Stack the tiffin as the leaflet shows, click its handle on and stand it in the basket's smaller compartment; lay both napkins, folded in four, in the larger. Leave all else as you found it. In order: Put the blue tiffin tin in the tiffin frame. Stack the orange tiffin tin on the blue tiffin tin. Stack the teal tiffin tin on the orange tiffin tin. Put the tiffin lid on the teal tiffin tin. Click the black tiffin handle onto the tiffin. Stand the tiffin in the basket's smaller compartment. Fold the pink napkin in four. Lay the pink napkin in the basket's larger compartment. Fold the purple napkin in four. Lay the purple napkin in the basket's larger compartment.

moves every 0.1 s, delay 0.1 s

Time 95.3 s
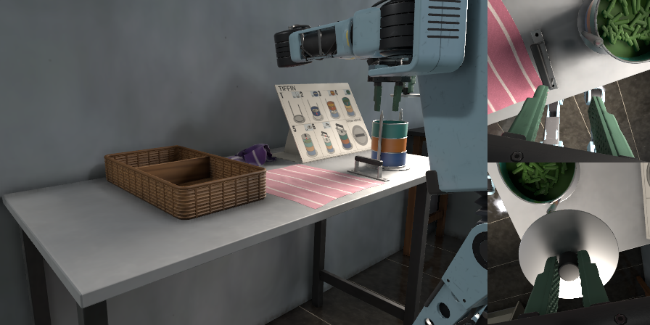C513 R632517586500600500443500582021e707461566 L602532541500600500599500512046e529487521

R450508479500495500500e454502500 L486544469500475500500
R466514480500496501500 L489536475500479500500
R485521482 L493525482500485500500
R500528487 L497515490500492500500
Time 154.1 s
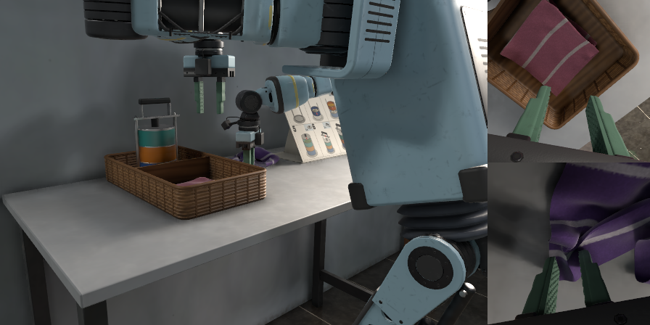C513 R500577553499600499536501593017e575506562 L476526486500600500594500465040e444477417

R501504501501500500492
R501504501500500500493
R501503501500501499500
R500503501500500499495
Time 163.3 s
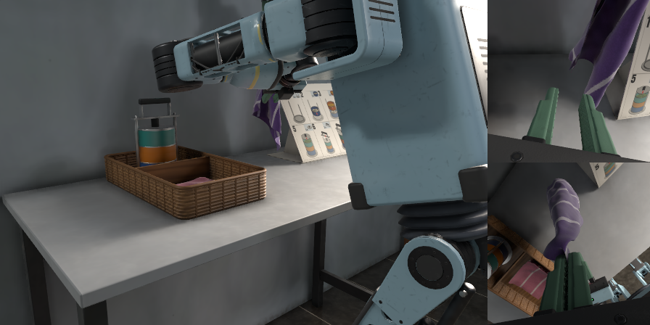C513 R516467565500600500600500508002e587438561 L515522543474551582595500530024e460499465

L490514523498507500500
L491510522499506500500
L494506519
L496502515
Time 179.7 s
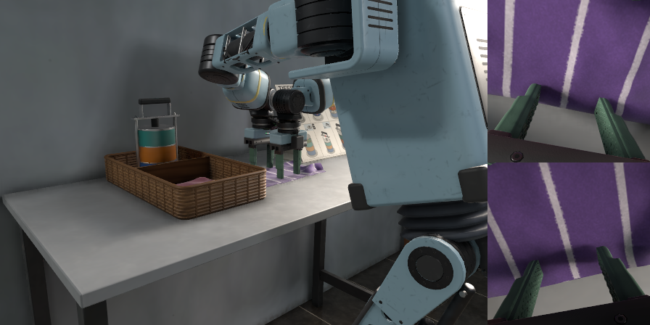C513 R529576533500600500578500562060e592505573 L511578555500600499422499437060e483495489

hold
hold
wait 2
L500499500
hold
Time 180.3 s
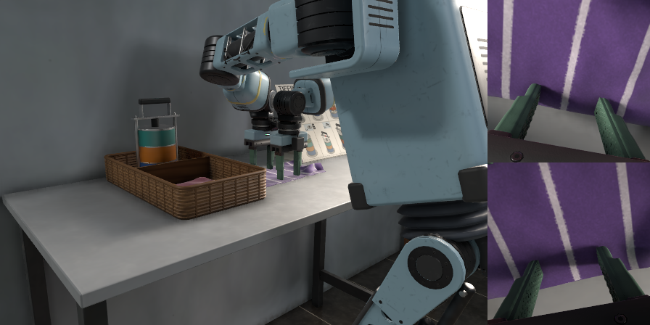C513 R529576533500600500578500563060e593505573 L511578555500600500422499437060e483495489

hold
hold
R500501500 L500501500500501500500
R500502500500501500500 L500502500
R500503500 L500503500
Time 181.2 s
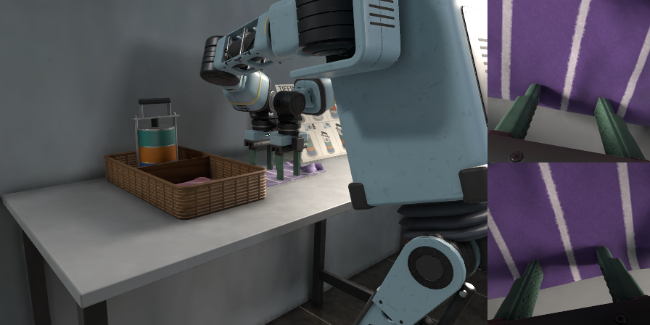C513 R529576533500600499578500563060e593505573 L512579555500600500422500438060e483496489

hold
R500504500501501500490 L500504499500500500490
R500503500501501500490 L500503499500500500490
R501503501501501499490 L500503500499500500490
R501503502501500499490 L500503500499500500490
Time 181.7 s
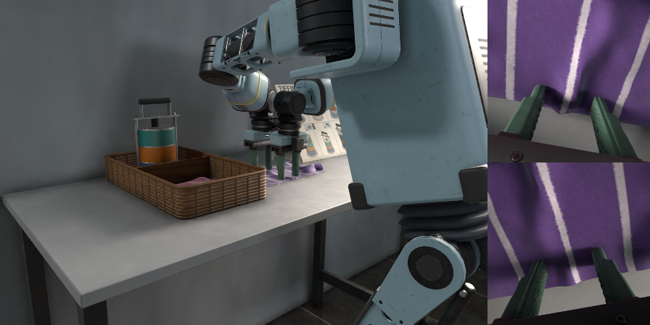C513 R529576533499600499578501562049e593506573 L511579554500600500422500438045e483496489

R501503501501499499490 L500504500500500500490
R501503501501500499490 L499504500500500501490
R501503501501501499490 L499503499499500501490
R501503501500500499490 L500503499499500500490
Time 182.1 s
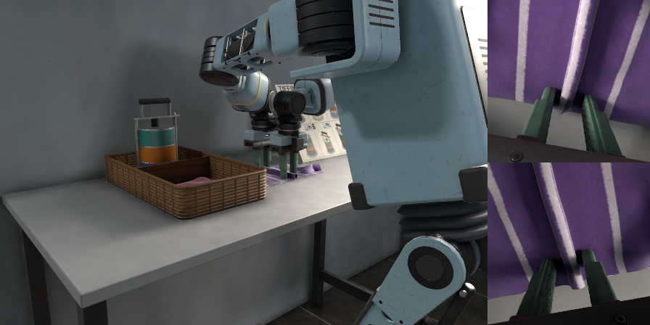C513 R529576533499600500578501562024e593506573 L512579555500600500422500438026e483496489

R501503501500499499490 L500504500500500500490
R501503501501500499490 L499504500500500500490
R501503501501501499493 L499504499500500500492
R501504501500500500494 L499504499499499500494
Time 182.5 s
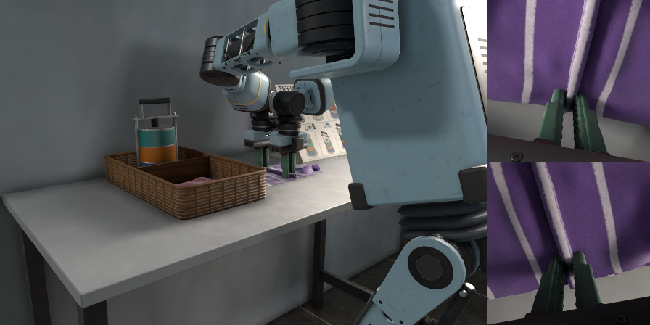C513 R529576533500600500578500562010e593506573 L512579555500600500422500438008e483496489

R501504501500499500495
R501504501500499499495
R501504501500500499495
hold
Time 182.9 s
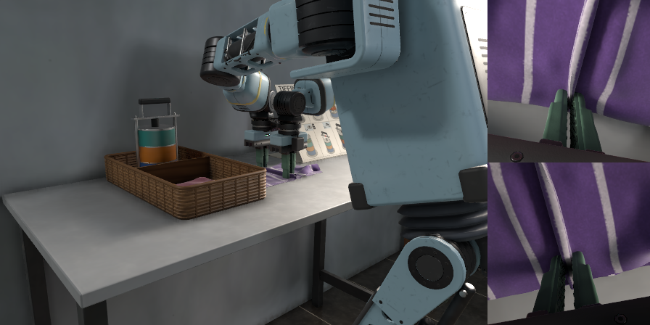C513 R529577533500600500578500563010e593506573 L512579555500600500422500437006e483496489

L499504500500500500490
R500500501500500500516
R501501500
R501500500501500499500
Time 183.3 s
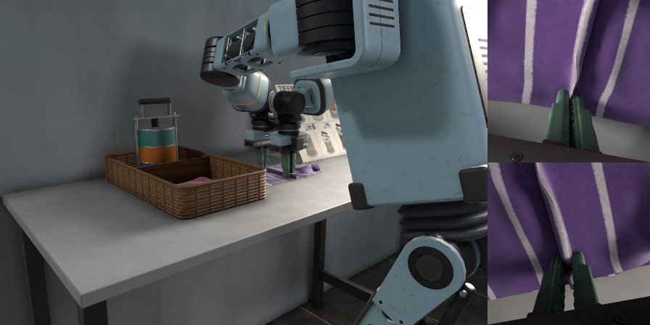C513 R529576533500600499578501562013e593506573 L512579555500600500422500437003e483496489

R501498501 L499504499
R500498501
R501500502
hold
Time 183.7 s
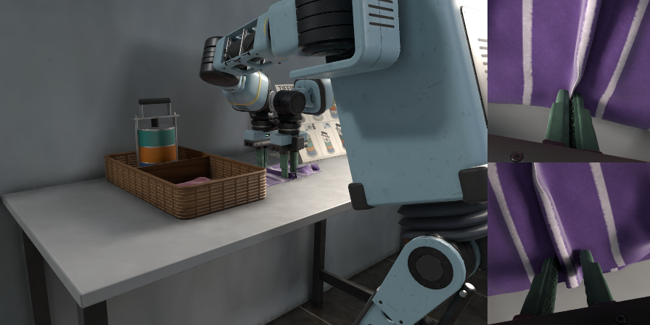C513 R529576533501600500578499562026e593505573 L512579555500600500422500438003e483496489

hold
hold
R500501500
R500503500500501500500
R500504500
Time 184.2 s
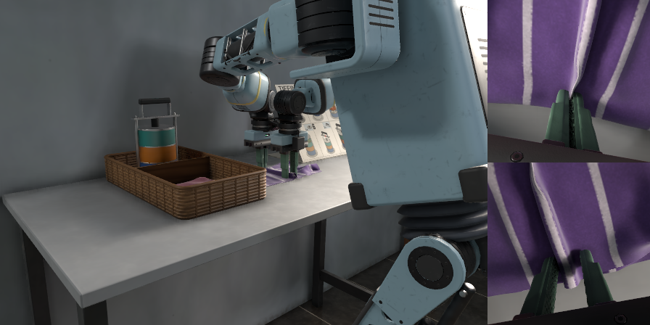C513 R530576533501600500578499562026e593505573 L512579555500600500422500438003e483496489

R500505500500500500500
R500506501500499500500
hold
hold
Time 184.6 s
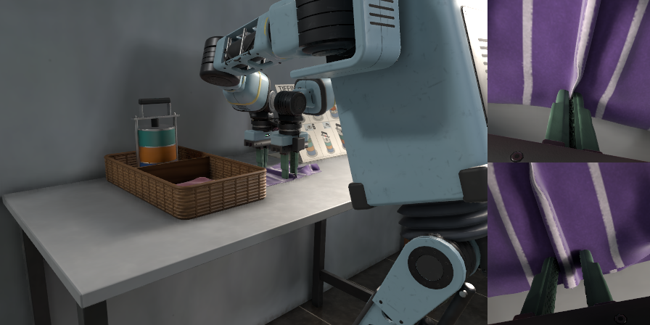C513 R530576533500600500578500562025e594506573 L512579555500600500422500438003e483496489

R500505500500500499490
R500505500500501499490
R500504501501501499490
R501504501501500500492
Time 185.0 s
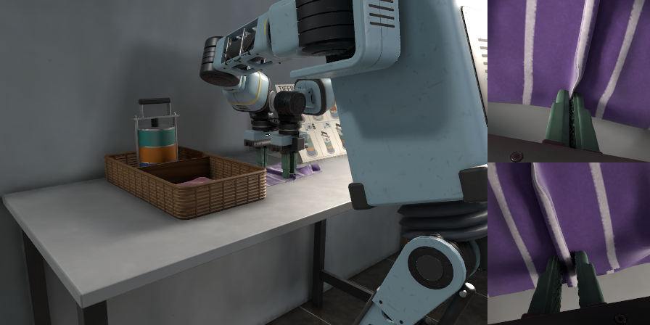C513 R529577533500600499578501562012e593506573 L512579555500600500422500438003e483496489

R501504502501499500494
R502504502500500499495
R501504501500501499495
R501504501501501499495
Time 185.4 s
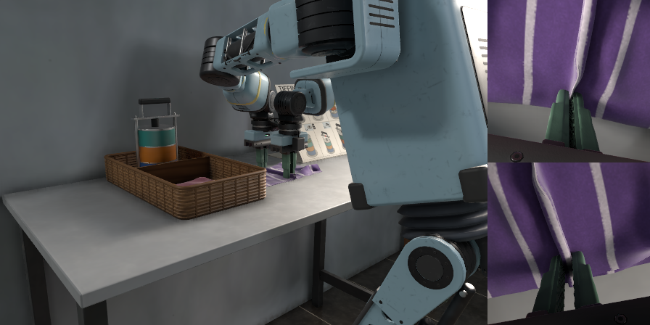C513 R529577533500600500578501563010e594506573 L512579555500600500422500438003e483496489

R501504501501499499500
hold
hold
R500500501500500500500
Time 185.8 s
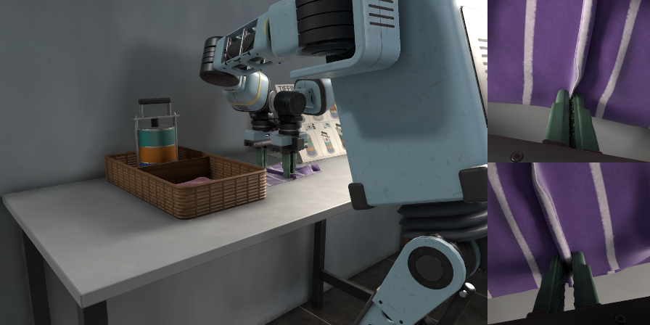C513 R529577533500600500578500563010e593506573 L512579555500600500422500438003e483496489

R501500501500500500524
R501498501
R500496500
R499496500
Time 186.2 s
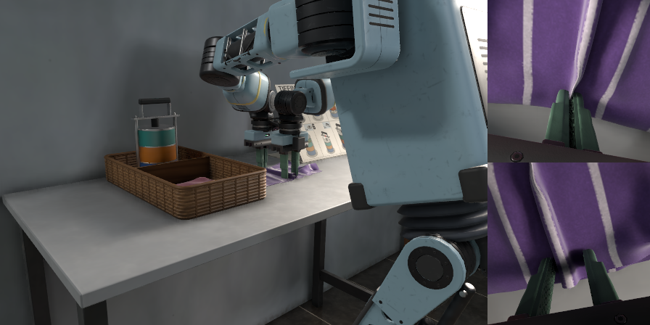C513 R530576533500600500578500563034e594506573 L512579555500600500422500438003e483496489

R498498499
R498500499
R498501499
hold
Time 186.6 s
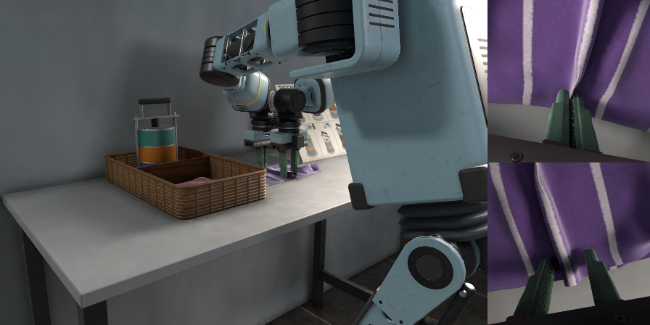C513 R529575533500600500578500563034e593505573 L512579555500600500422500438003e483496489

R499502499
R499503499
R499504500
hold
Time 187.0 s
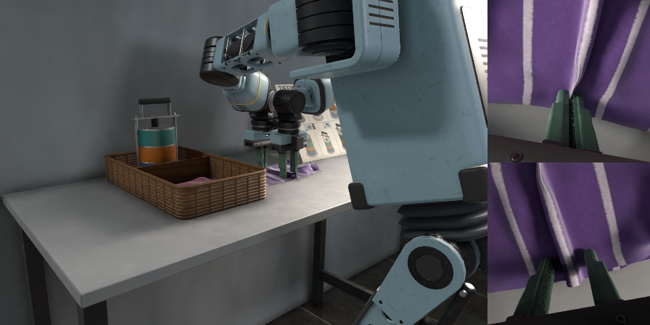C513 R529576533500600500578500563034e593506573 L512579555500600500422500438003e483496489

hold
hold
R500501500500501500500
R500502500
R500504500
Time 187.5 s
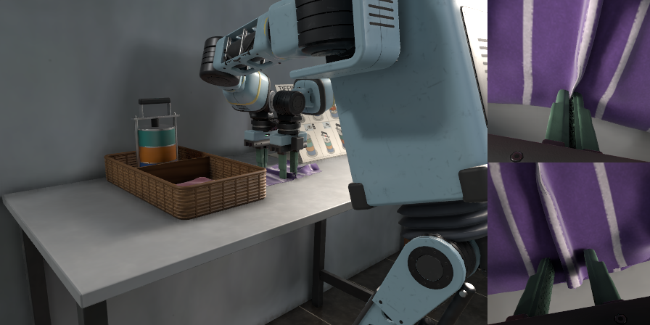C513 R529576533500600500578500562034e593506573 L512579555500600500422500438003e483496489

R500505500
R500505500
R500505500500499499500
hold
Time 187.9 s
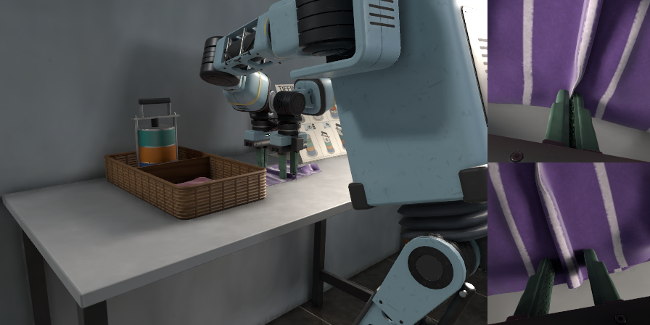C513 R529576533499600500578501562034e593506573 L512579555500600500422500438003e483496489

hold
R500505500501500499490
R500505500501501499490
R501504501501501499490
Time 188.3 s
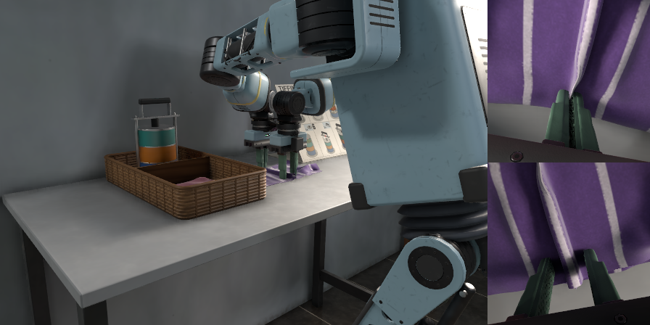C513 R528577532500600500578500563024e592506572 L512579555500600500422500438003e483496489

R502504501500501499490
R501504501500500500490
R501504501501500500493
R501504501501500499494
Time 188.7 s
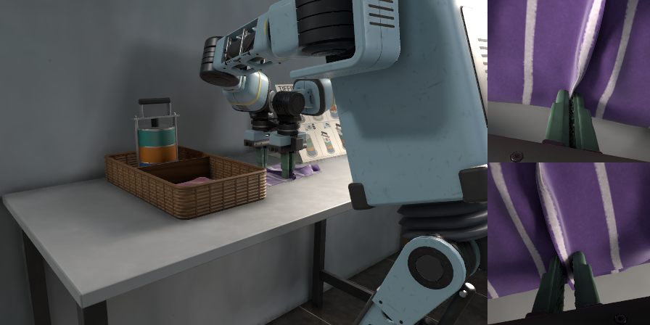C513 R528577532500600499578501562011e593506572 L512579555500600500422500438003e483496489

hold
R500504501500499499500
R501504501500499500500
hold
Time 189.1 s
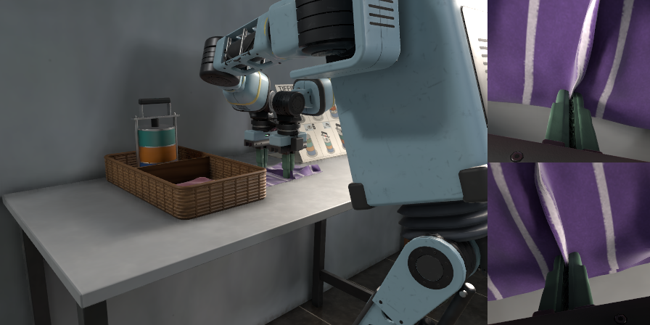C513 R528577533500600500578500563003e593506572 L512579555500600500422500438003e483496489

hold
R500499501 L499499500
R500493501500501499500 L499492500
R500481500 L500480500500501501500
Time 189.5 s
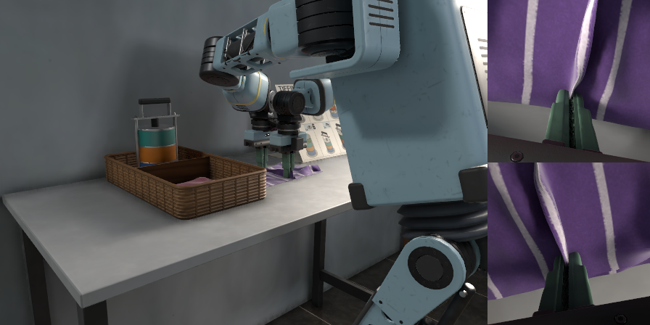C513 R529575533500600500578500562003e593506573 L511578555500600500422500438003e482495488

R500470499501501500500 L500469499
R499461499501500500500 L500461497500500500500
R499458497500497500500e496476504 L498457494500497500500e489472494
R498459494499491499500 L494459487499491500500e484470489
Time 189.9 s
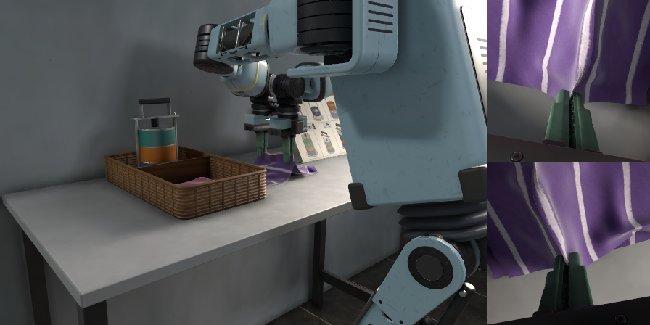C513 R528562532500600501578500562003e592501574 L511564554499600500422500438003e480489488

R498463490499486499500 L490463479499485500500
R498468487500481499500 L487469472500481500500
R497471485500478500500 L485471469500478500500
R496475485499477500500 L485475467499477499500
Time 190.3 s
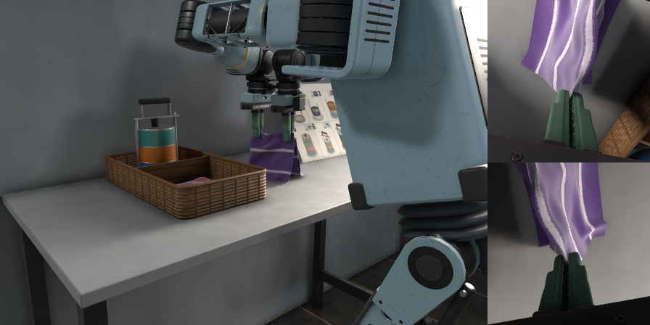C513 R528546528500600501562499579003e589491575 L507548545499600501438500421003e471477481

R495478486499477499500 L486478467499477499500e478481471
R495482486500477499500 L486481466500476500500
R494484486500477500500 L487484464500476501500
R493485486500477499500 L488485464499476500500
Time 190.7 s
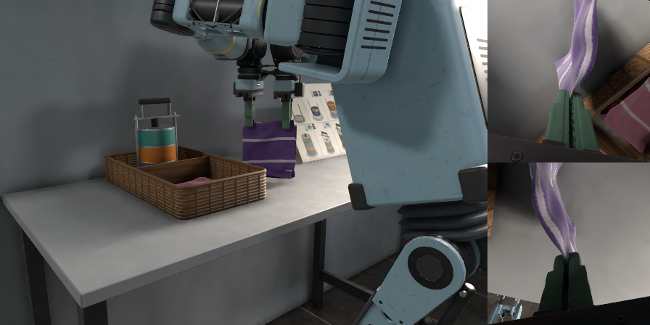C513 R525537521500600500527500596003e583485572 L499538528499600501473500404003e458468465

R492485487499476499500e487488491 L489485464499476500500
R491486486499476500500 L490486465500477500500
R490486487499477500500 L492486465500477500500
R490487487500478499500 L493487466500477500500
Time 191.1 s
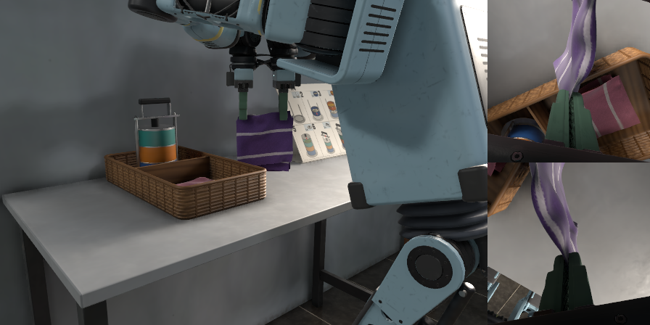C513 R522531516500600500496500600003e579482569 L495533515499600500503500400003e453464454

R490487489500480500500 L493487469500479500500
R493491491500484500500 L495491476499484500500e494492476
R495494494500490500500 L497494484499490500500e497495485
R498497498500495500500 L499497493499495500500e499496493
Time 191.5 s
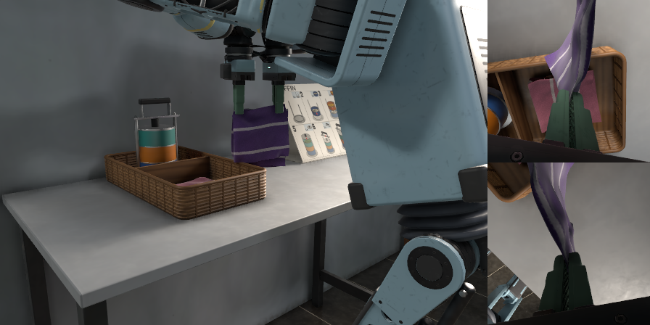C513 R518526511501600500469500595003e573479565 L493528502499600500532500405003e449461440

R499499500
hold
hold
hold
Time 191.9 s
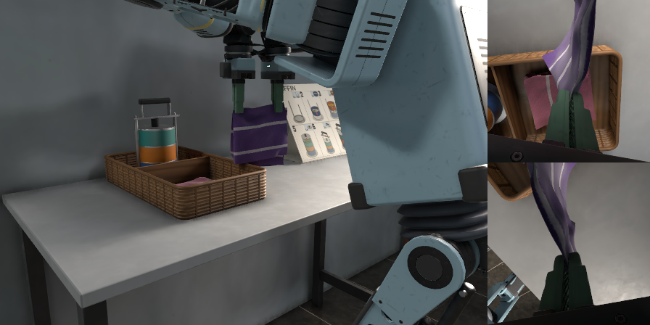C513 R518526511500600500467500594003e572479565 L492527502499600499533499406003e449460440

hold
hold
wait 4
B500500501
B498502509
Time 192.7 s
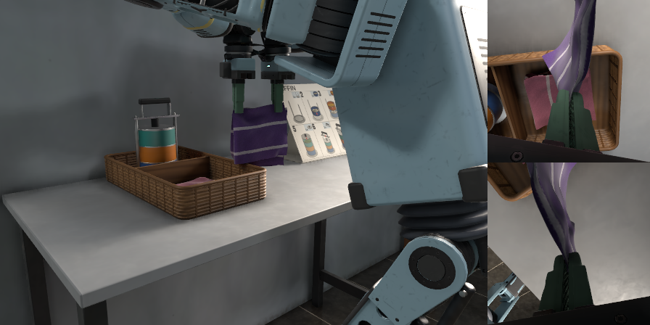C513 R518526511500600500467500595003e572479565 L492527502499600499533500406003e449460440

B493506525
B488511542
B485514555
L499500497501500500500 B482515564
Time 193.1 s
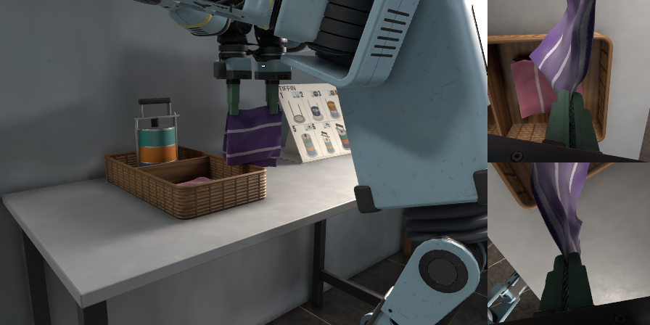C513 R512526498500600500457500590003e560479557 L487527486499600499543499410003e451460420

L500500500 B481516567
B482515563
B485513555
B489510543
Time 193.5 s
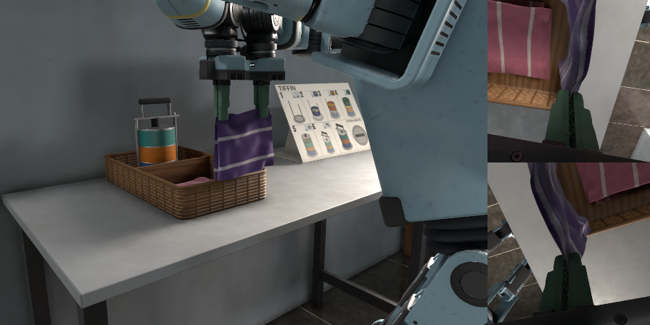C513 R505526476500600501442500582003e544479545 L483527460499600500558500418003e457460392

B493506527
hold
hold
R500500502
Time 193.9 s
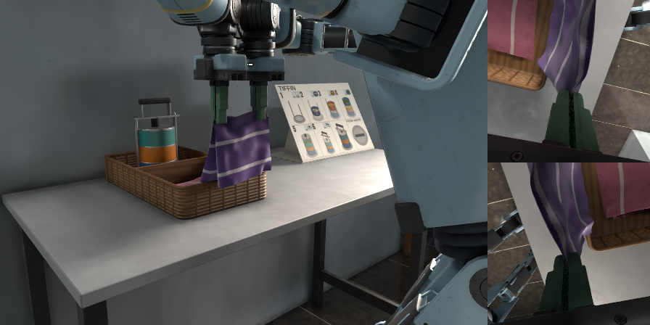C513 R503526467500600501437500578003e536479536 L483527450499600500563500422003e463460377

hold
hold
hold
hold
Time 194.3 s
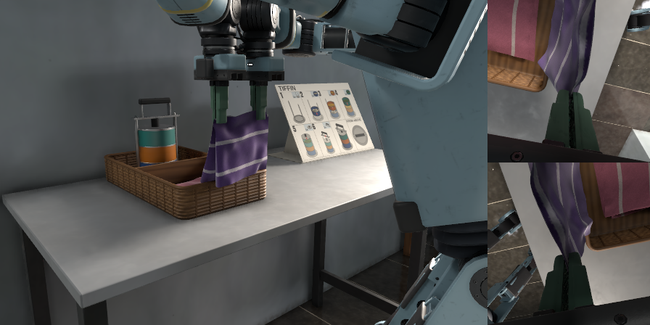C513 R503526468500600501437500578003e536479537 L482527451499600499563500422003e463460378

hold
hold
hold
hold
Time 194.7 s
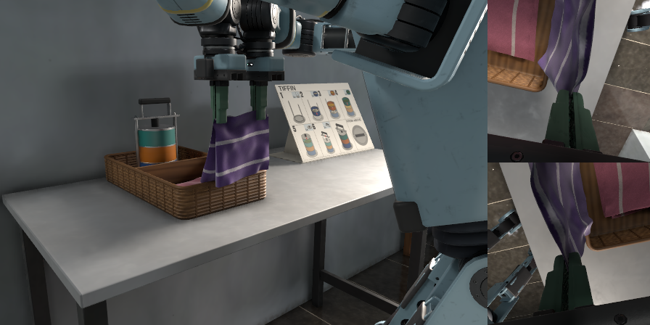C513 R503526468500600501437500578003e536479537 L482527451499600499563500422003e463460377

hold
hold
hold
hold
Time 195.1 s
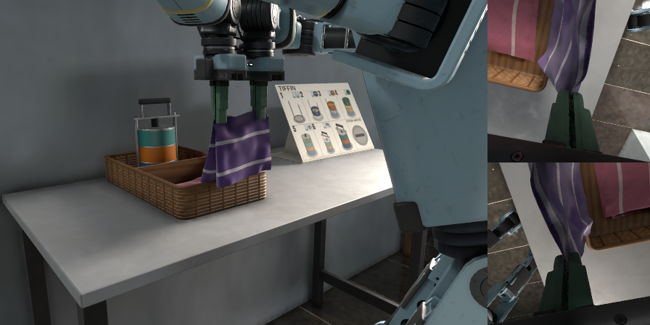C513 R503526468500600501437500578003e536479537 L482527451499600499563500422003e463460377

hold
hold
hold
hold
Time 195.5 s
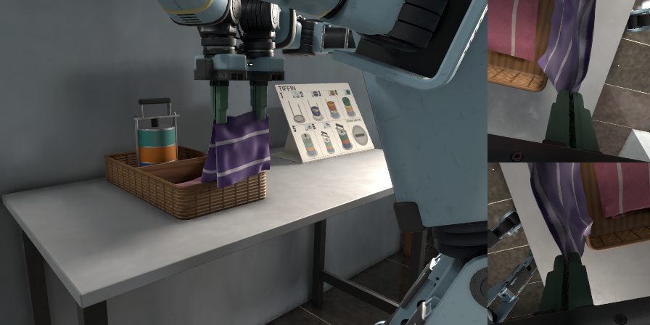C513 R503526468500600501437500578003e536479537 L482527451499600499563500422003e463460377

hold
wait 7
R501497499 L501497499
R502494497 L502494497
R504490493 L505491494
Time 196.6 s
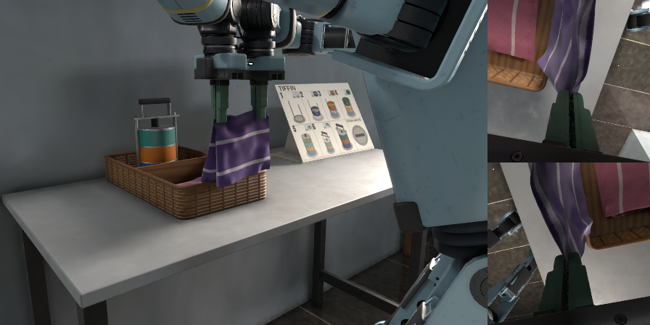C513 R504525468500600501437500578003e536479537 L483526450499600500563500422003e463460377

R507488490 L507490491
R509490488499500500500 L509492488
R510495488 L510495487500500499500
R508499490 L508499490
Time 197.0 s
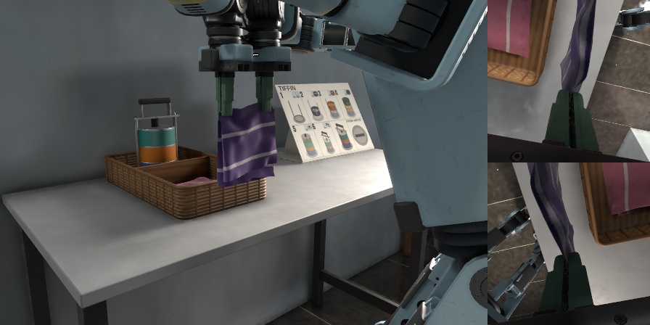C513 R507521463500600500437500578003e535476534 L486523445500600500563500422003e464458373

R506500493 L505501493
R503500496 L503501496
hold
R500500500
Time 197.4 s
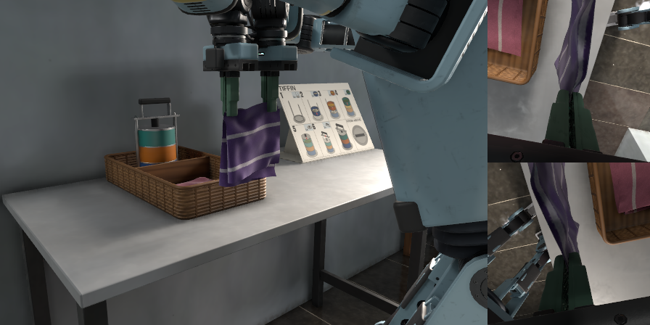C513 R509521461500600500437500578003e534476533 L488523443500600500563500422003e464458371

hold
hold
hold
hold
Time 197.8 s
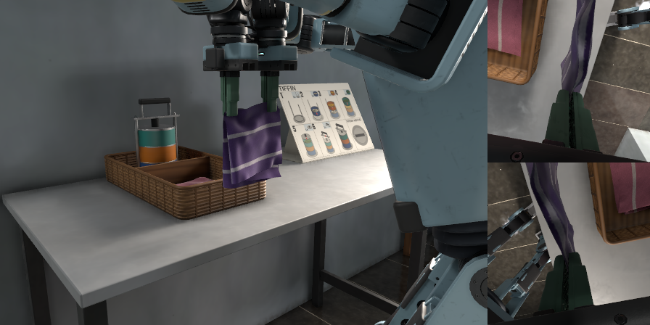C513 R509521461500600500437500578003e534476533 L488523443500600500563500422003e464458371

hold
hold
hold
hold
